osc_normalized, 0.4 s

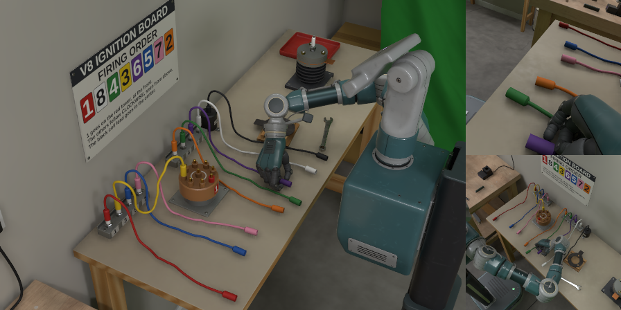R 369 -227 -4, -36 0 -93, 1 100 0, 12, tips 18 28 106, 18 66 108, 6 43 74, -10 41 66, -21 40 59. Base. Camera -128 1003 1209, 36 -68 -64, -88 -48 0

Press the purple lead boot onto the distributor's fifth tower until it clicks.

[0.001, 0.001, 0.009, 0.000, 0.000, 0.000, 0.93, 0.001, 0.010, -0.001, 0.007, -0.030, 0.001, 0.000, 0.000, 0.000, 0.000, 0.000, 0.000, 0.000, 0.000, 0.000, 0.000, 0.000, 0.000]
